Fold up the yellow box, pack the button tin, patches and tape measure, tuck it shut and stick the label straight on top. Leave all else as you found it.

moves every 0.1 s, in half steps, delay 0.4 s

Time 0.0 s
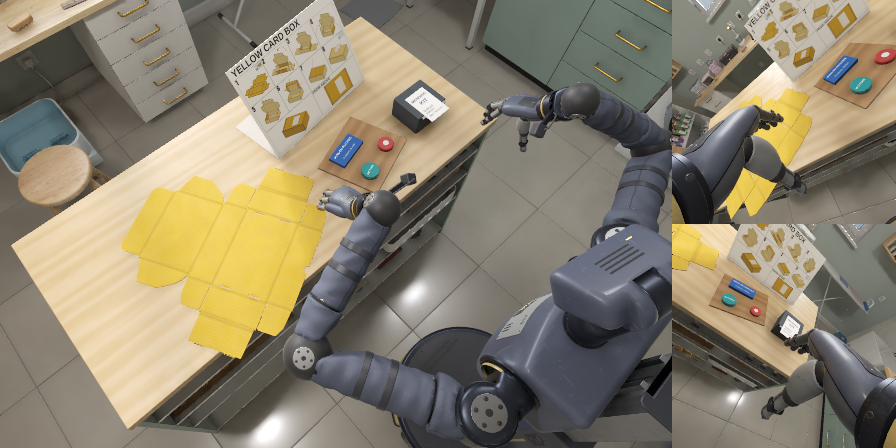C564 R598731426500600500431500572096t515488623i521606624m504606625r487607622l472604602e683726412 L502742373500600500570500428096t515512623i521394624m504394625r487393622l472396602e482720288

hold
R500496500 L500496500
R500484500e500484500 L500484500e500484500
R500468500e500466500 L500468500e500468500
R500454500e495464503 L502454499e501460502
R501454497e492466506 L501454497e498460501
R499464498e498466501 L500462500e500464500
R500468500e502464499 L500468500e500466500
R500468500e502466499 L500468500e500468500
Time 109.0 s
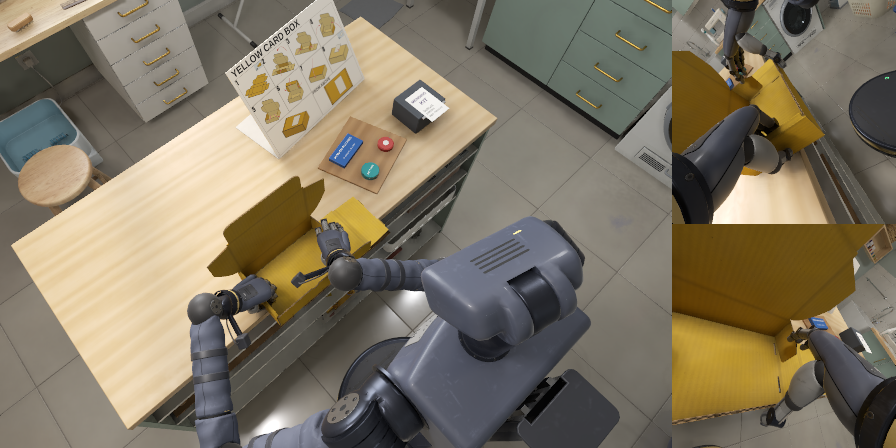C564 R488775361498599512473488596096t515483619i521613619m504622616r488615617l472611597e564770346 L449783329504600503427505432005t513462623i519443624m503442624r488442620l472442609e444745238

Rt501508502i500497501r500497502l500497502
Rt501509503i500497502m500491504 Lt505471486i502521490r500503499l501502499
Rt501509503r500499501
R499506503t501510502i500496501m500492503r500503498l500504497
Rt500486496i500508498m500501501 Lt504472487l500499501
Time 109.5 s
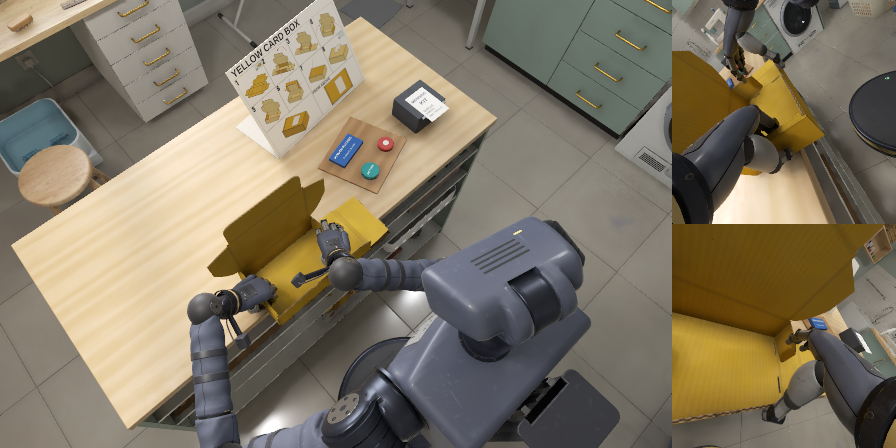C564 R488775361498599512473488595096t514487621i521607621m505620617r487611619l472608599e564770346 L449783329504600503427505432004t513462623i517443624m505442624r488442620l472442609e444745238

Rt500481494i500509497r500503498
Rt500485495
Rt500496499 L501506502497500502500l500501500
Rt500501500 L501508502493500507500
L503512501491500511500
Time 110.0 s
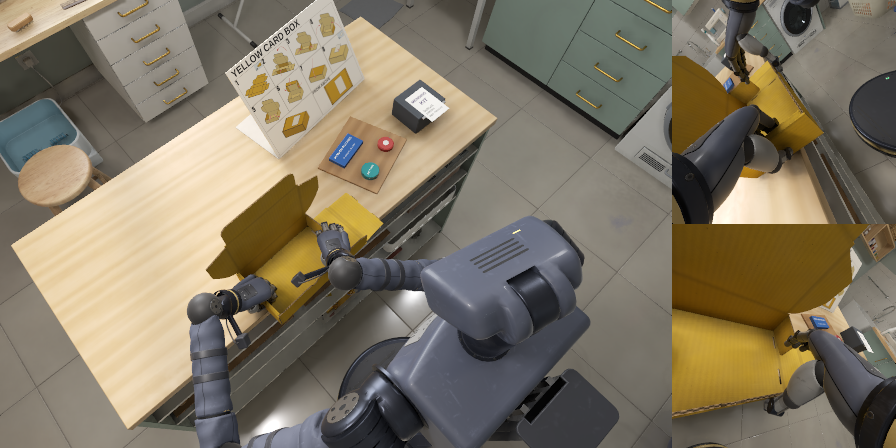C564 R488776361499599511473489596096t515488622i521609622m504612622r487613618l471611597e564771346 L449783329504600503427505432003t514461623i519443624m505443624r488443620l473442609e444745238

L501516502489500509500
L501518502492500506500t503477489i501518491m500508495r500501500l500501500
L500518500495500503500t502480492i501516493m500507497
Lt501491497i499507498m500503499
L501516497t499500500i497499501m500499501r500499500l500498500
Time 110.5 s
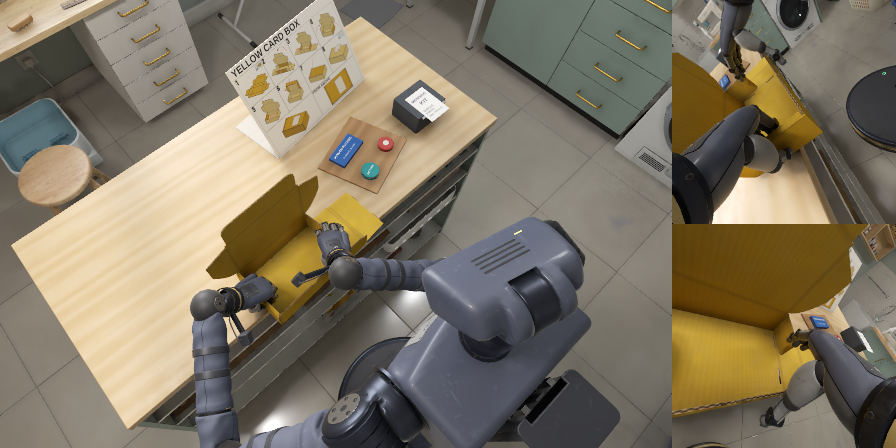C564 R488775361498599511473489596096t515481619i521613620m504613622r487614617l471612597e564770346 L449783329498600498427497432003t514461623i519443624m505443623r488443620l473443609e443744240

L501514497501500497500t499501499i498497500m500497500r500497500l500497500
Lt500499499i499500499m500499500r500499500l500499500
Lt500499500i499500500m500499500r500498500l500498500
L500500500502500499500t500503500i499497500m500497500r500496500l500496500
Lt500508500i501493500m500493501r500493501l500492500
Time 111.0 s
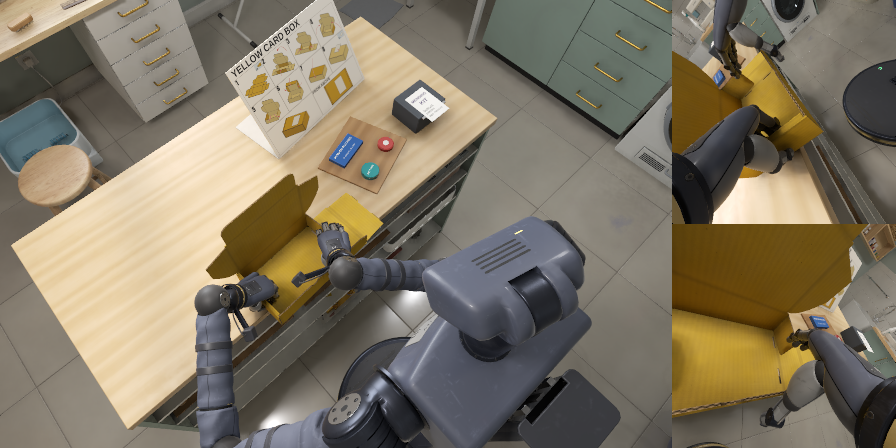C564 R488776361499599511473489596096t515481619i521613620m504613622r487614617l471612597e564771346 L449784329496600496427494432007t515464623i520442625m505442623r488443620l473443609e443745241

L500502500t500509501i501492501m500492502l500492500
Li502494501m500493502r500497501
Lt500502501i502495500m499495501r500498501
Lt501494500i501502500m500501500r500503501l500503500
Lt501488498i500507499m500504499r500501500l500499500
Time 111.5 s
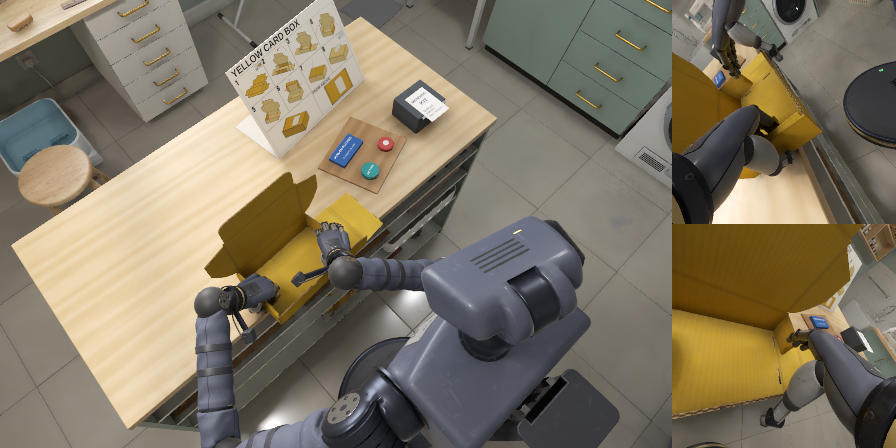C564 R488775361499599511473489596096t515481619i521613620m504613622r487614617l471612597e564770346 L449785329498600497427496432020t515469623i519435625m504436624r488436620l473436609e443745240

Lt502481494i499511497m500507498r500502499l500499500
L501500497t502481493i499511497m500506498r500504499l500502500
Lt501491497i500507498m500504499r500501500l500504500
Lt501500501i500503500m500501500
Lt500503501i500501500
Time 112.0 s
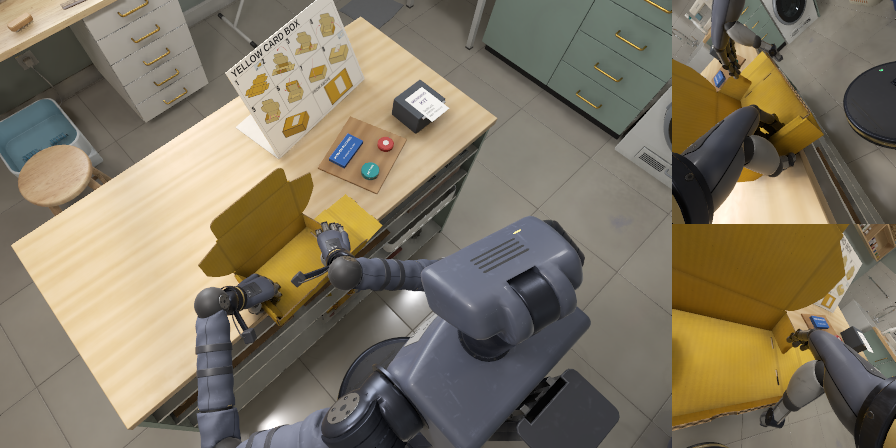C564 R488775361499599511473489596096t515481619i521613620m504613622r487614617l471612597e564770346 L449785329498600497427496432019t515467624i521433625m504433625r488435622l472433609e443745240

Lt500503501l500501500
Lt500502501l500502500
Li500501500l500501500
Lt500500501m500499500
Lt500499500m500499501
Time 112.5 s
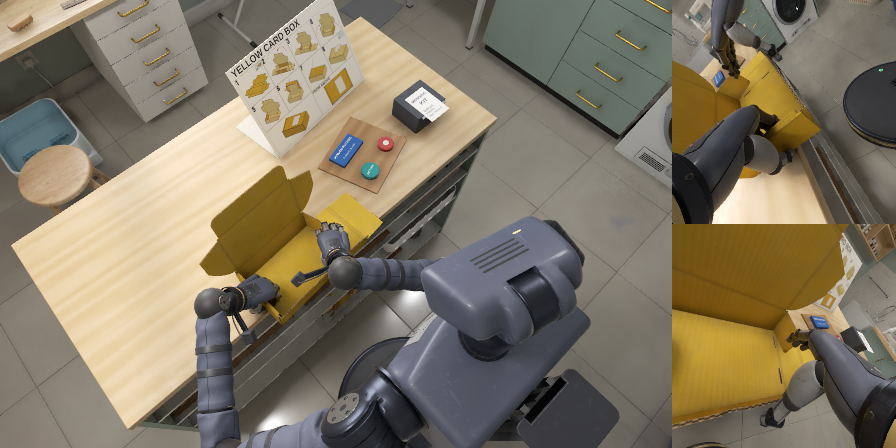C564 R488776361499599511473489596096t515481619i521613620m504613622r487614617l471612597e564770346 L449785329498600497427496432015t515465623i521435625m504436624r488437621l472436609e443745240

R500494500t500495497i500508494m500508494r500508495l500507494 Lt500500499i500501500r500499500
R498484501t499491495i500510493m500510493r500509494l500508493 Lt500500499
R498480508500492500500t498492495r500508494 Li500501500m500501500
R502486518498474501500t500495496
R505496523498464501500l500501499e538500542 Lr500499500
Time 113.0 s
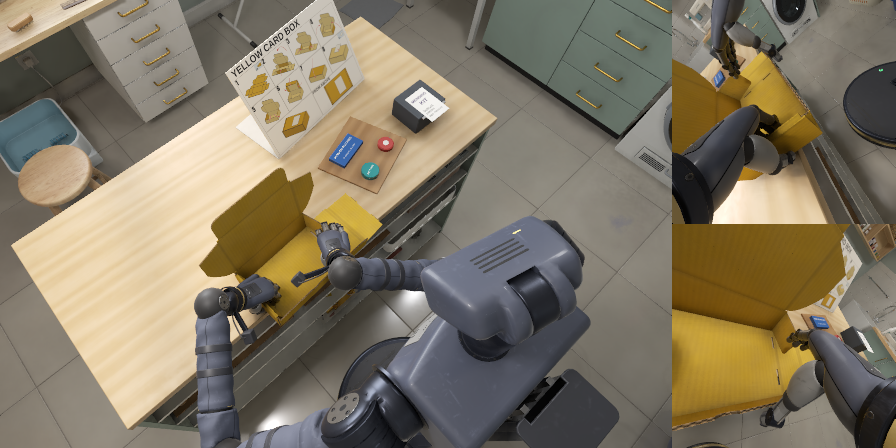C564 R488775361499599511473489596096t515480619i521613620m504614621r487614617l471612597e564770346 L449785329498600497427496432019t515468624i521434625m504434625r488437621l472437609e443745240

R507506522499466503500
R504510517499476503500
R501512504500492500500 Lt500499500
R496512498500506500500 Lr500499500
R494510494500514500500
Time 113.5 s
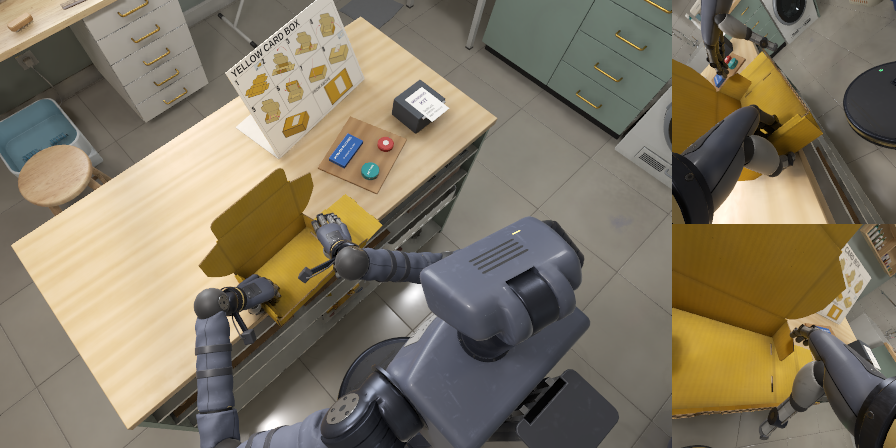C564 R488772365496599510455490589096t515470612i521623613m504623615r487624610l471620590e570770353 L449785329498600497427496432020t515469624i521434625m504435625r488435621l472437609e443745240

R493508493500516500500m500499500 Li501500500
R493508493499516498500i500498501r500494505l501495505
R493510493497516499500t501503502i500496502m500496502 Lr500499500
R493510493497518499500
R493510493499514498500 Li499500500
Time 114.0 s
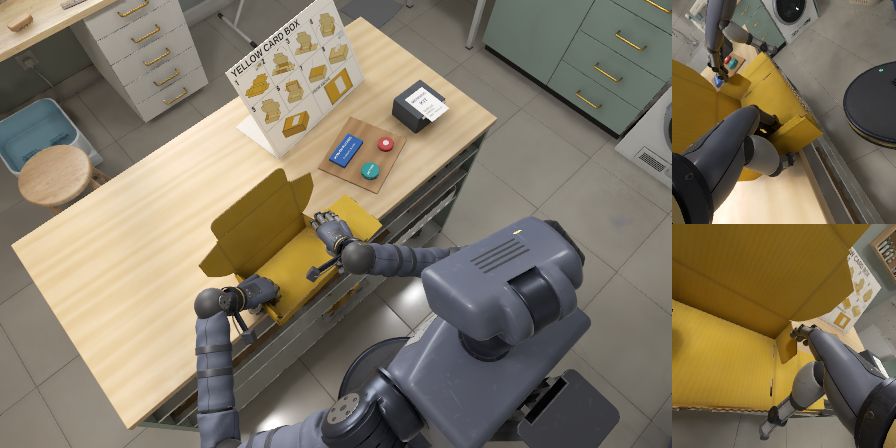C564 R488775366495599510455489588096t515470612i521623613m504626613r487624610l471620590e570770352 L449785329498600497427496432020t515469624i521434625m504435625r488434621l472437609e443745240

R495508496499508498500 Lt501499500
Rt504503502r500499500
Li500501500
Rr500506495l499505495
R497508499500504500500t503504502i500498501m500496502r500504498l500503498
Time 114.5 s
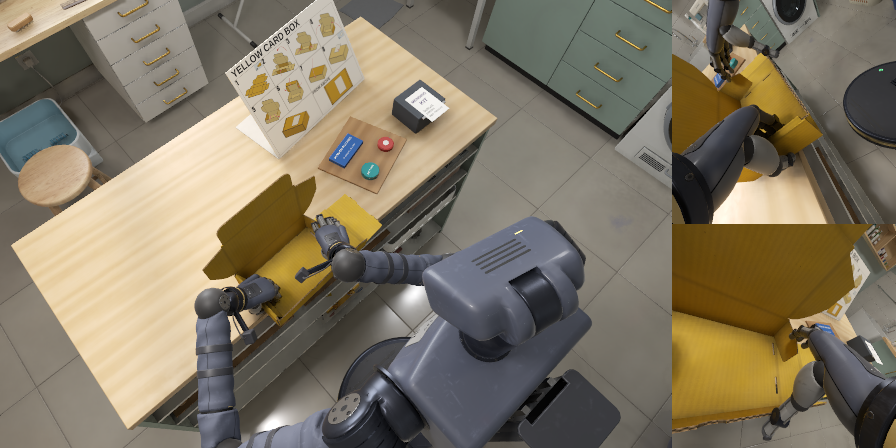C564 R486775364496599510466489593096t511471613i521619615m504625613r487618615l472615595e566770348 L449785329497600497427496432021t514470624i521434625m504435625r488433621l472437609e443745240

R493508500500508500500t503505503m500495502e491496508
R490508499499510498500t503503501r500495504l500496504e484492513
R491506501499512498500t503502501i500499501m500495503r500493504l500495504e482492509
R493506500499510498500i500499501e487494506
Rt503501501i500498501m500495503r500497502l500498502
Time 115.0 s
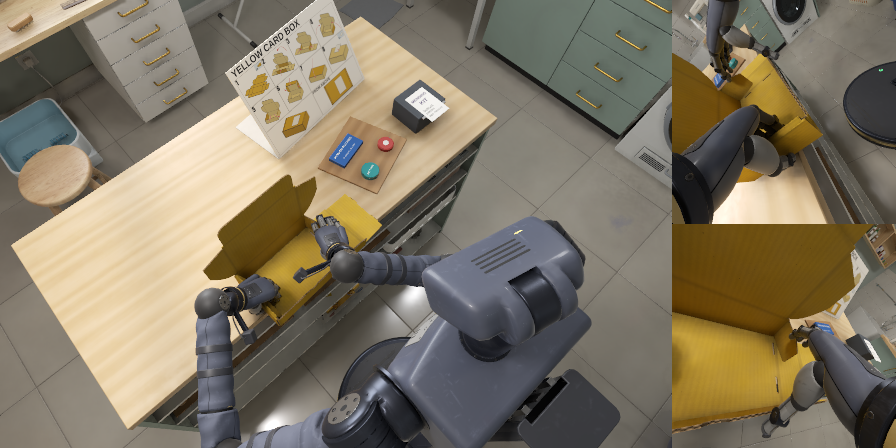C564 R486775364496599510468489594096t512475615i521618616m504625614r487622612l472617592e565770349 L449785329497600497427496432021t515470624i521434626m504435625r488433621l472437609e443745240

Rt503502501i500498501m500495503
Rt503502501l500499501
Rt502502501i500499501m501495503r500499501l500498501
Ri500499501
Rt502501501i500499501m501495503r500498501l500499501
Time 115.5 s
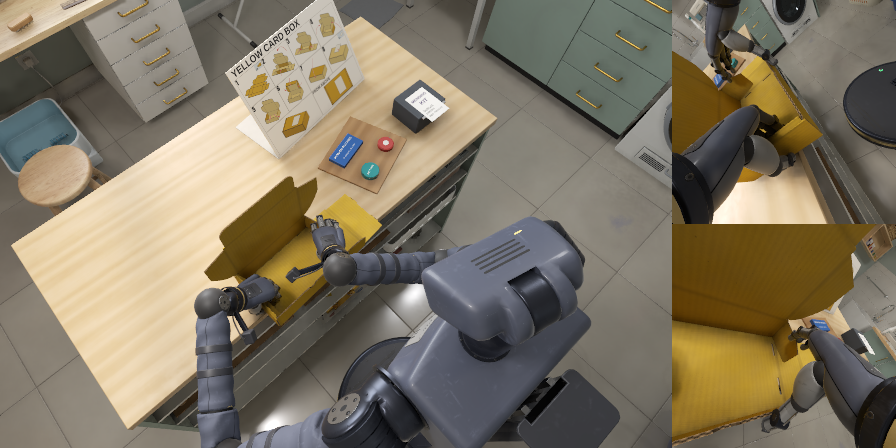C564 R485775364497599512474488596096t512477616i521616617m503623615r488615617l472612597e562768351 L449785329497600497427496432021t515470624i521434626m504435625r488433621l472437609e443745240

hold
Rt502500500m501495503r500498501l500499501
Rt502499499
R498508501t502498499i500501500 L497500502t502489497i500505498m500502499
Rt502498499 L494500502t503475491i500512496m500505498r500502500
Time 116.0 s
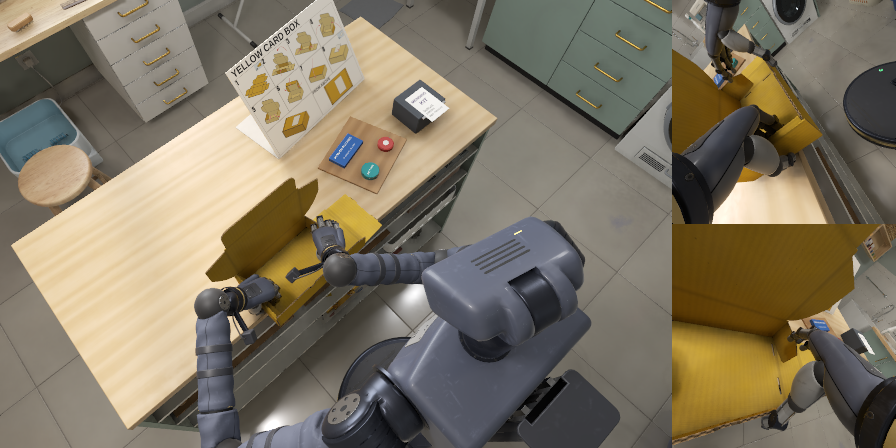C564 R485775364497599512474488596096t513479617i521614618m503622616r488613618l472610598e562768351 L449785329497600497427496432021t515470624i521434626m504435625r488433621l472437609e443745240

Rt501498500 L494500502502498499500t505464483i499518493m500510496r500504499
R501508502494498499500l500499500 L495498503t504466482i499519493m500509496r500505499
L495498503502498499500t504472485i499519492m501510496r500504499l500501500
Rt500498499i500504497m500498500r500510494l500509493 L495498503502496499500t504475487i499520492r500503500
Rt500497498i500505497r500508494l500508493 L494500502t504474486i499521492m501511496r500503500l500502500
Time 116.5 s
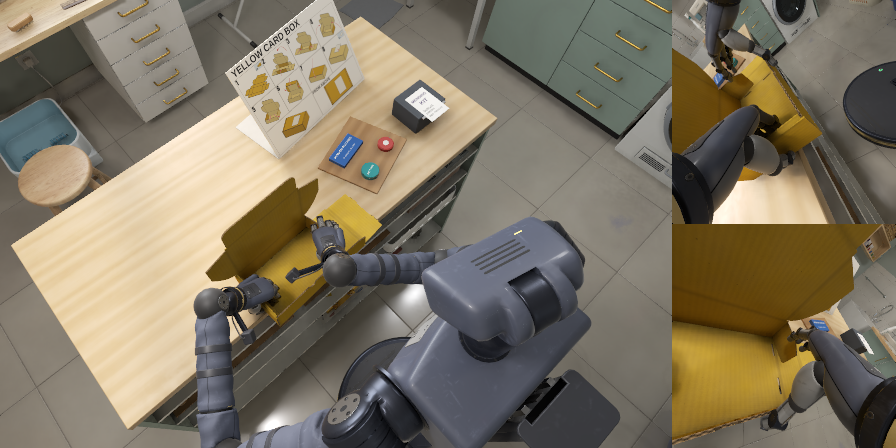C564 R485775364497599512475487596096t515477616i521615618m504622616r488611619l472609599e562768351 L449785329498600497427496432009t516461622i521438624m504438624r488434621l472437609e443745240

R500508500496498498500r500507495l500506495 L494500502500498500500
R500506500m500496502 L494500502500498500500t504473485m500512495r501504499l500502500
L496500501
Rm501495503
Lt505472485i499521491r500504499l501503499
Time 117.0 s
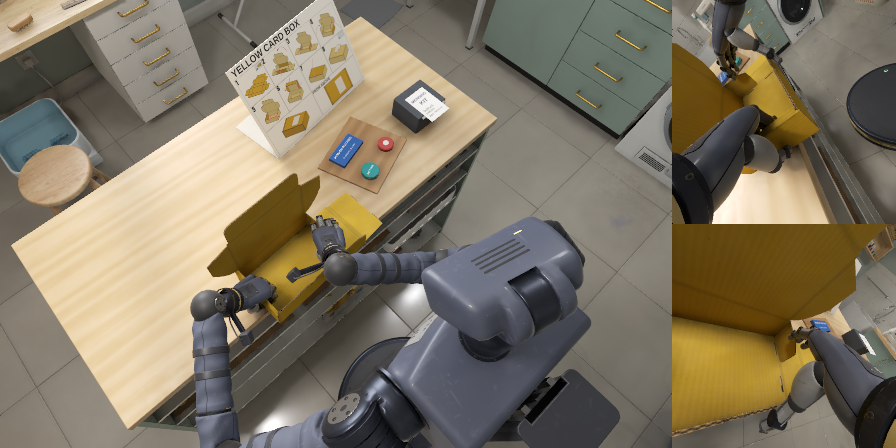C564 R485776364496599512473488596096t515474615i521619616m503623615r488619614l472615594e563769351 L447784329499600499429498430004t515457621i520439624m505439624r487439621l472439609e443745239

Rm501494503
Rm501494503
Rm501493503 Lr500505498l501502500
hold
Rm501493503
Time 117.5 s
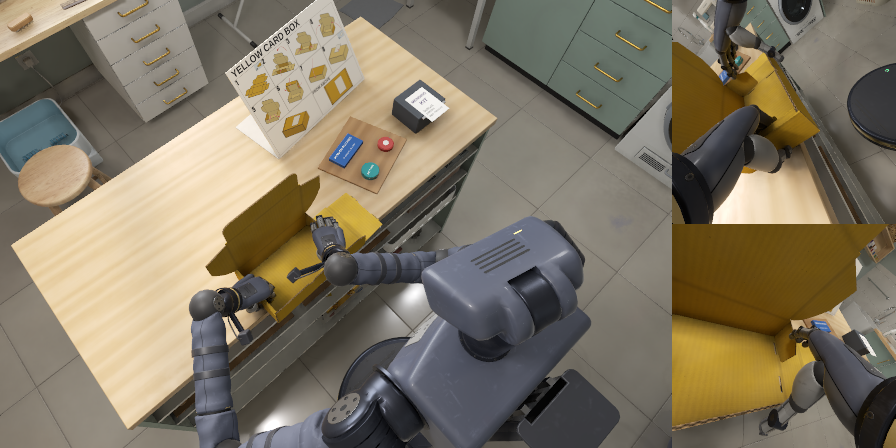C564 R485775364496599512473488595096t515473614i521620616m504623615r488621613l472617592e563769351 L447784329499600499429498430003t514458621i518440624m504440624r488439621l472440609e443745239

Rm501492503
Rm501492504
Rm500492504
hold
L497502499
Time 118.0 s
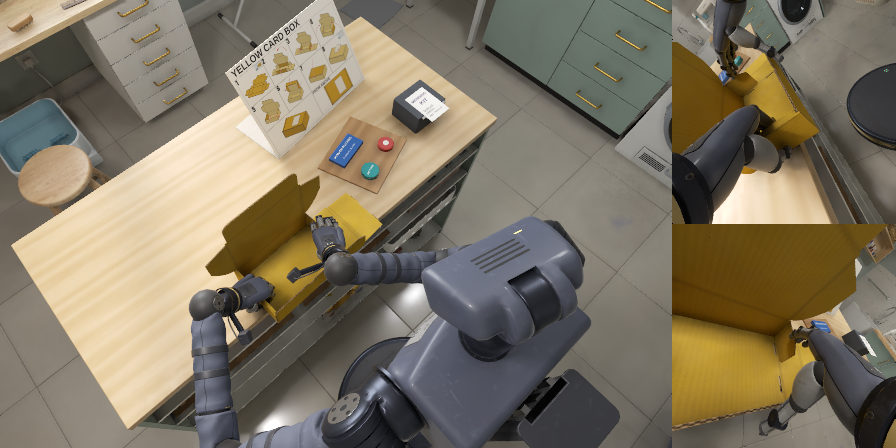C564 R485775364496599512473488595096t515473614i521620616m505622616r488621613l472617592e563769351 L447784329499600499429498430003t514458621i517440624m504440624r487440621l472440609e443745239

L498508501498498504500
Rm499492503 L500516500493498507500t505472486r501505498l500503499
L501518502493498507500
L500522500493498507500
Rm499491503 L500528500491498508500
L497532499490500507500t506468482i503517493m501508497r501502500l502501500
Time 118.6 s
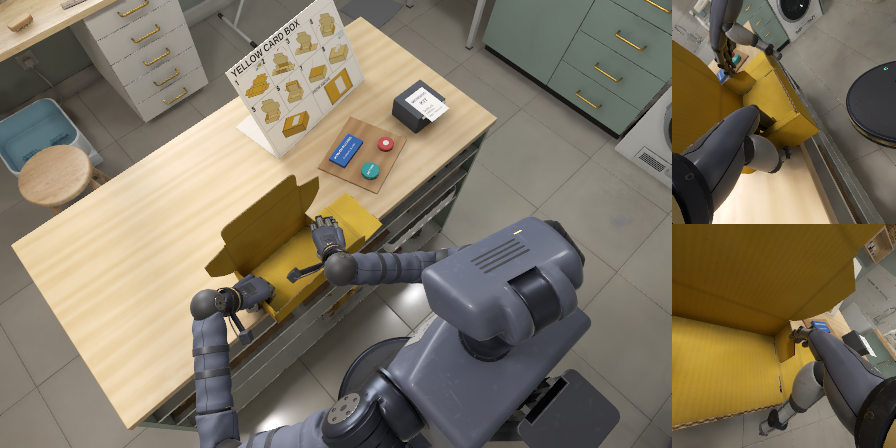C564 R485775364496599512473487595096t515473614i521620616m505621616r488621613l472617592e563769351 L447786329496600496429495430004t514459622i517441624m504440624r487440621l471441609e443745240

L497532499
L498532497
hold
Rm499494503
hold
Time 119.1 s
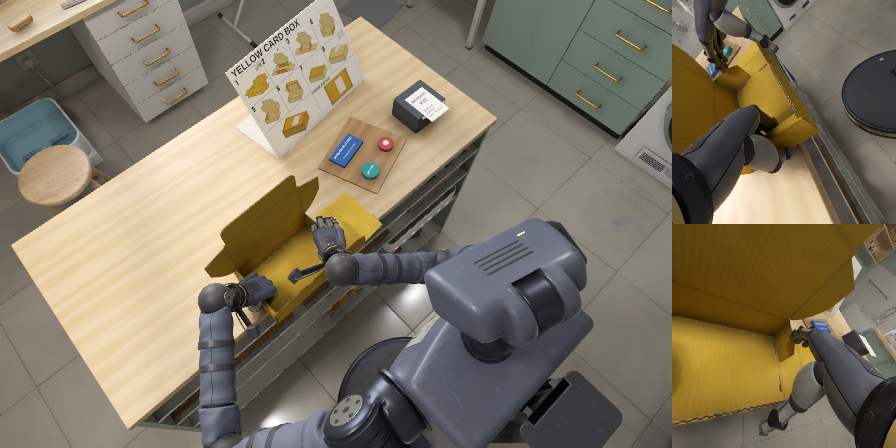C564 R485775364496599512472488595096t515473614i521620616m504620617r488621613l472617592e563768351 L447786330490599492430487430004t515460622i520442624m504441623r488441620l472442609e443745243

hold
hold
Rm500494502
hold
hold
Rm500494502
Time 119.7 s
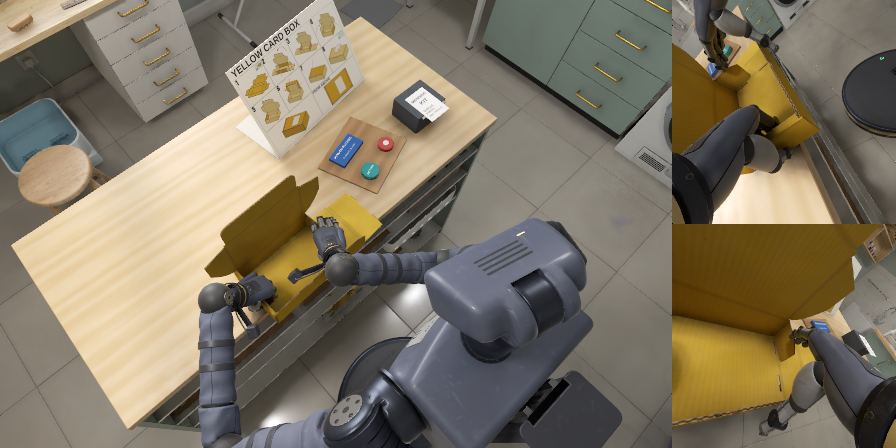C564 R485775364496599512472487595096t515473614i521620616m503620617r488621613l472617592e563769351 L447786330490599492430488430003t515460622i521442624m505441624r488441621l473442609e443745242

hold
Rm500495502
Rm500495502
hold
Rm500496502
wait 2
R498494501t500497498i500503497m500499499r500503497l499503497 L498530497502500492500
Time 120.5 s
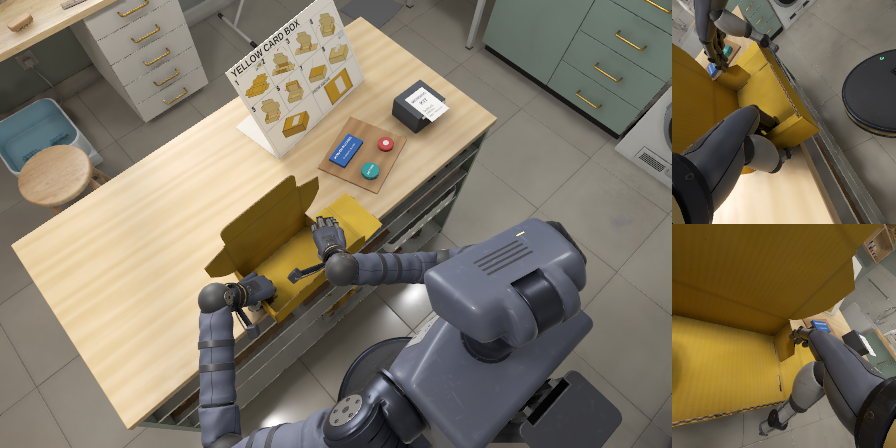C564 R485775364496599512472488595096t515473614i521620616m504620617r488621613l472617592e563769351 L447786330490599492430487430004t515460622i521442624m505441624r488441621l473442609e443745242

R498478501t501495496i500506495m500504496r500506495l499505495 L497528495509500484500
R493466497497490499500m500507495 L497524495512500482500r500503499
R487466492498476501500t500498498m500507496 L498522497514500481500
R482470491497462502500t500499499 L498520497514500481500
R478476488497452502500 L499516498515500483500
R477478487497448502500e514492532 L500514500515500483500
R478478486496446505500e512490533 L500512500515500483500
